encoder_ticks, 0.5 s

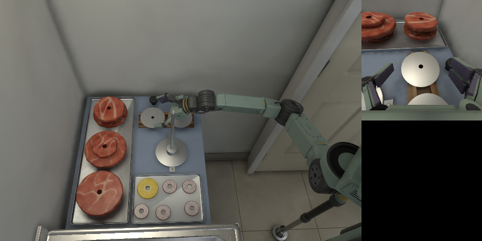R joints 51 67 -80 103 -127 50 13, 896 106 65, 69 44 -57, 58 -81 8, 120. Torso joints 609. Base. Camera 388 591 1089, 33 -43 -84, -75 -66 4
2631,2809,1134,3218,607,2621,2192,120,609,0,0,2048

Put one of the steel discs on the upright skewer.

2616,2802,1130,3198,597,2612,2189,120,609,0,0,2048
